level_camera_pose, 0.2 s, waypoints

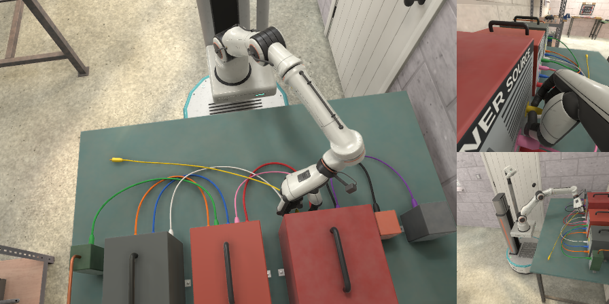R 144 1113 237, 2 85 -53, -100 0 -3, 0, tips 24 51 154, 26 81 156, 9 64 89, -14 61 79, -31 60 72. Base. Camera 2021, -7 92 40, 100 7 0
R536778309502585447400500497000t500500500i500500500m500500500r500500500l500500500 B500500500

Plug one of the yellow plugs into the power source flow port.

R536778310501585447400500498000t503515492i503483491l501500501
